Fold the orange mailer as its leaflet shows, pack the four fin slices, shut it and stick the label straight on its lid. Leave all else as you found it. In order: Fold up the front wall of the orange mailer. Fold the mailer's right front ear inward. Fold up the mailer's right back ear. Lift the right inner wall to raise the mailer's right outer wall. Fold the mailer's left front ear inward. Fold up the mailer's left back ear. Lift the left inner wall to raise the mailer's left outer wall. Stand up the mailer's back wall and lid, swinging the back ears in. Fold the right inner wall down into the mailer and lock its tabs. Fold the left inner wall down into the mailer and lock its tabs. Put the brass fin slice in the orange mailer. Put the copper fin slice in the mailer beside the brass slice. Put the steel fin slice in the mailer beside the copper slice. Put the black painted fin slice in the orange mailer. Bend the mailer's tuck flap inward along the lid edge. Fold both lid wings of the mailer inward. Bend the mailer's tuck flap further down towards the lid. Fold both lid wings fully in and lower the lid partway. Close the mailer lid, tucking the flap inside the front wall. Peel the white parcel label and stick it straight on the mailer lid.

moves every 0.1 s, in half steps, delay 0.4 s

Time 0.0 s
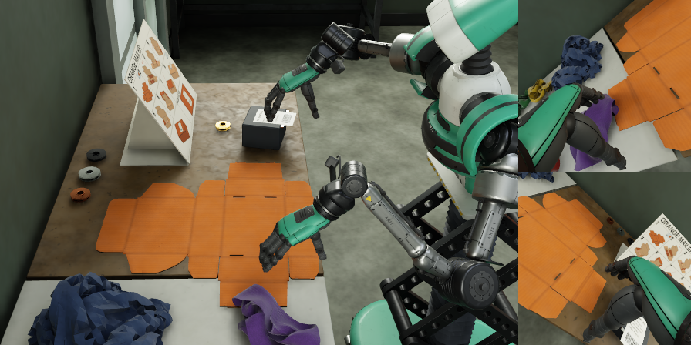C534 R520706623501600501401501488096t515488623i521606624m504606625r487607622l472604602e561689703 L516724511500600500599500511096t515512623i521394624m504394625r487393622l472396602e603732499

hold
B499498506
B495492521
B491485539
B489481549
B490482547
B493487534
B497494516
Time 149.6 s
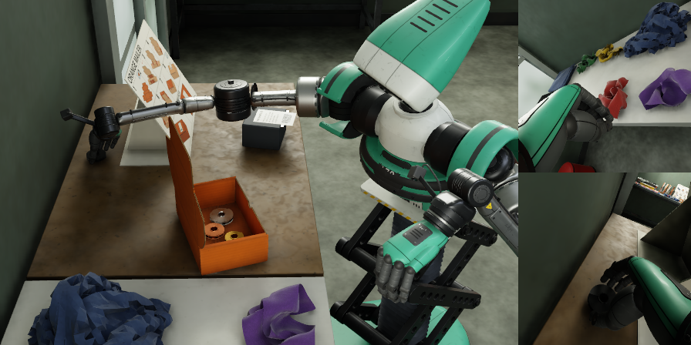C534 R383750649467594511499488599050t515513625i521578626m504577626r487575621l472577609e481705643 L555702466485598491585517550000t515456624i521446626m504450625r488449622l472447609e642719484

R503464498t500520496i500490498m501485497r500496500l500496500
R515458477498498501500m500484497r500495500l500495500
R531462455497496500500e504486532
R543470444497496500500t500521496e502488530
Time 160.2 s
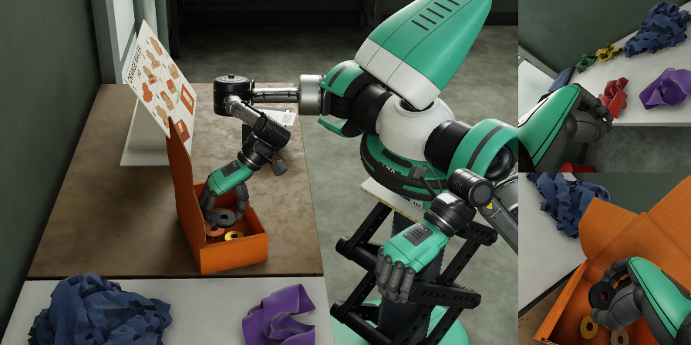C534 R480729545497600499406497467046t515517624i521577626m504579625r487571621l473573609e480698634 L555702465485598491585517550000t515456624i521446626m504450625r488449622l472447609e643719485

R498534501
R498526501
R500516500
R500506500
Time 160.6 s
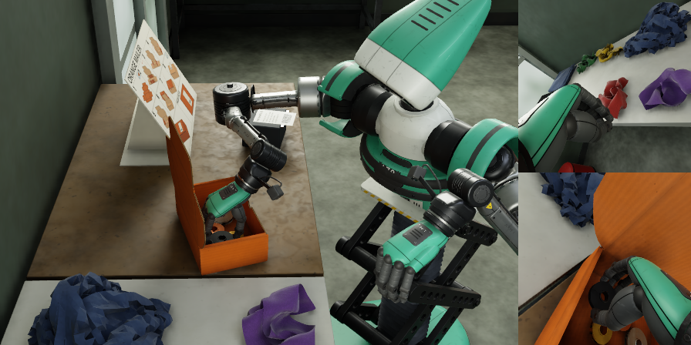C534 R478744545497600499406497467046t515517624i521577626m504579625r488571621l473573609e481704636 L555702466485598491585517550000t515456624i521446626m504450625r488449622l472447609e643719484

hold
hold
Rt501516497i499490498m500493498r500499500
Rt500506500i500497500m500498500
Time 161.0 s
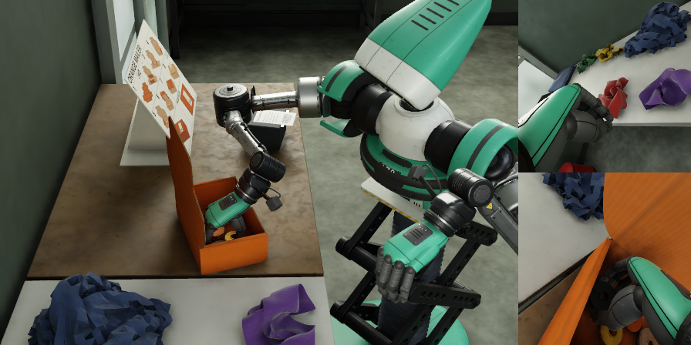C534 R478750545497600499406497467046t515517624i521577626m504579625r488571621l473573609e481706636 L555702466485598491585517550000t515456624i521446626m504450625r488449622l472447609e643719485

Rt500499500i500501500m500501500r500501500l500501500
Rt500499500i500502500m500502500r500502500l500502500
Rt500499500i500502500m500502500r500503500l500503500
Rt500498500i500502500m500502500r500503500l500503500
Rt500494500i500505500m500505500r500507500l500507500
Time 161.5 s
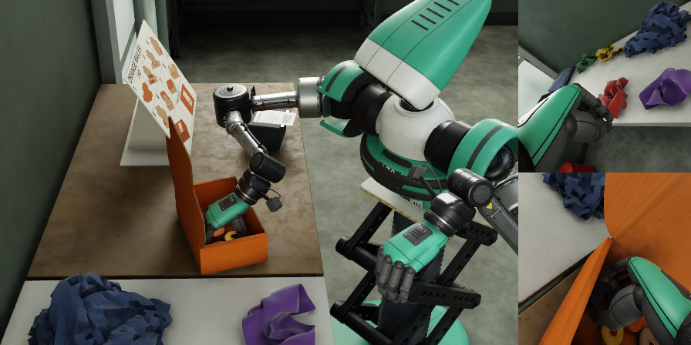C534 R478750545497600499406497467047t515516624i521577626m504579625r488571621l473573609e481706636 L555702466485598491585517550000t515456624i521446626m504450625r488449622l472447609e643719485

Rt500496500i500504500m500504500r500509500l501507500
Ri500502500r500508500l500508500
Rm500502500
R500496500
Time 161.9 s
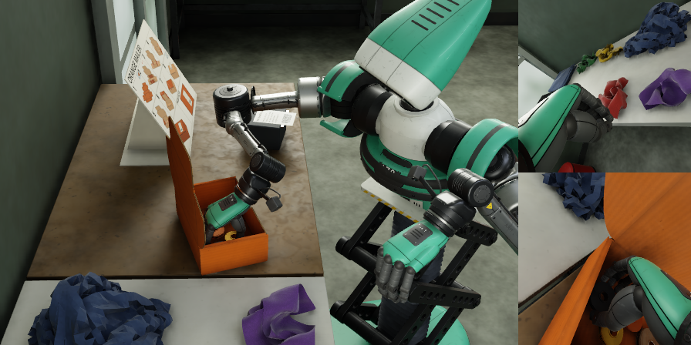C534 R478750545497600499406497467052t515514624i521580626m504581625r488574622l473576609e481706636 L555702466485598491585517550000t515456624i521446626m504450625r488449622l472447609e643719485

R501480502
R503458500
R504432502
R507416502m500498500
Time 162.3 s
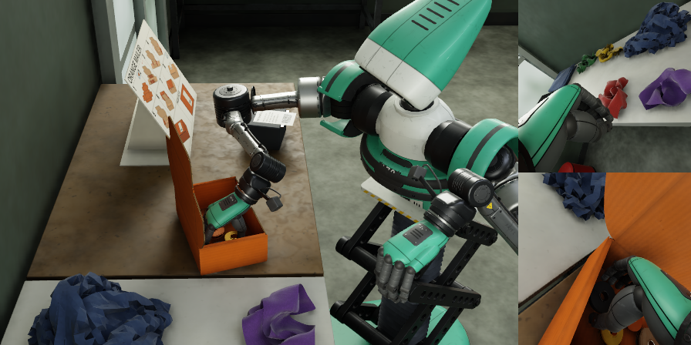C534 R478750545497600499406497467059t515510624i521583626m504585625r487584622l473586609e481706636 L555702466485598491585517550000t515456624i521446626m504450625r488449622l472447609e643719485

R507410502e499460491
R507414502
R506430501
R503452500
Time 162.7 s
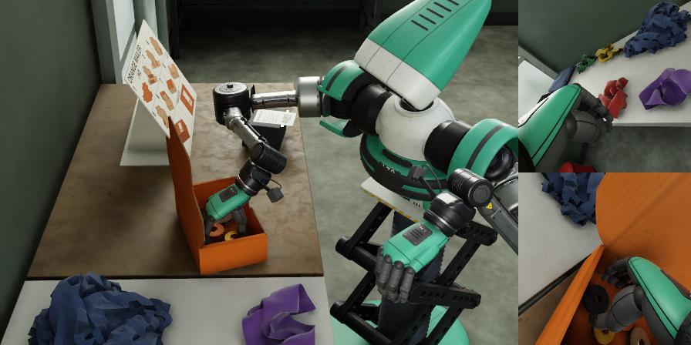C534 R479742545497600499406497467060t515510624i521583626m504586625r487584622l473586609e481703636 L555702466485598491585517550000t515456624i521446626m504450625r488449622l472447609e643719485

R501474502
hold
hold
hold
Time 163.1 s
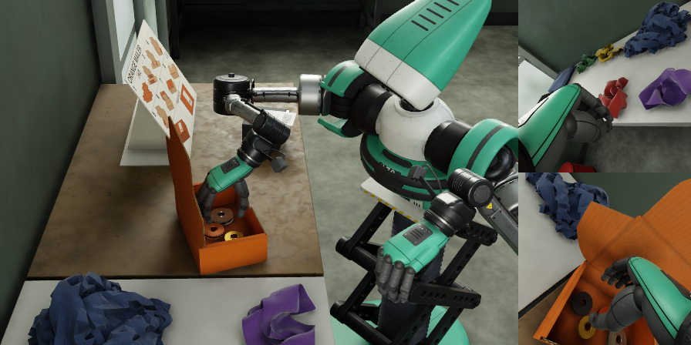C534 R480725546497600499406496467059t515510624i521583626m504584626r487584622l473586609e480696634 L555702466485598491585517550000t515456624i521446626m504450625r488449622l472447609e643719484

R500496500 L501494502
R501484502e504502495 L501484502e501486502
R501468502e508500494 L501470502e505470506
R502456503e514488495 L502456503498500501500e509454509
R504450502e514480495 L505448504e506450508
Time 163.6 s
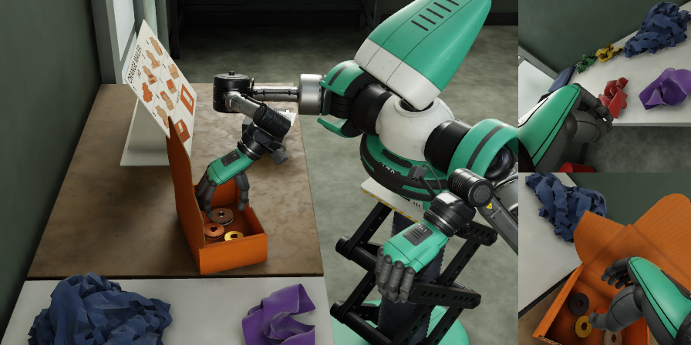C534 R480721546497600499406497467059t515510624i521583626m504584626r487584622l473586609e481695633 L555702466485598491585517550000t515456624i521446626m504450625r488449622l472447609e643719484

R501448502e514478492 L504444502e499450506
R500454500e514476495 L500452500e499454506
R499462498e513476501 L499462498e503458508
R500462500e513474501 L499464498e504460509
